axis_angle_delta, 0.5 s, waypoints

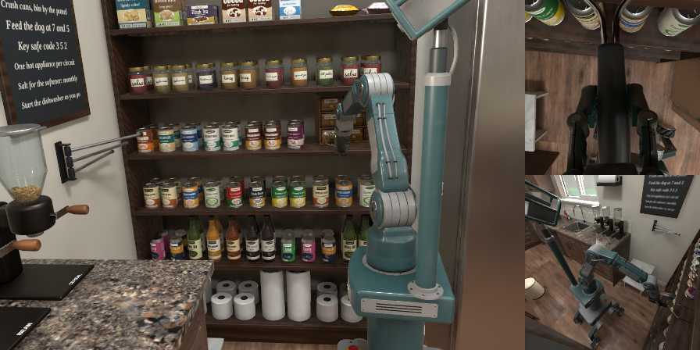R 201 -582 132, 13 -47 -87, -97 -24 -1, 24. Base. Camera 99 1253 565, 23 -93 -28, -97 -22 -5

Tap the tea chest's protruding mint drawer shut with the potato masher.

position: 0.3 -0.6 0.2; rotation: -0.97 -0.26 0.02 0.1; gripper: 0.0
base: 0.0 0.0 0.0
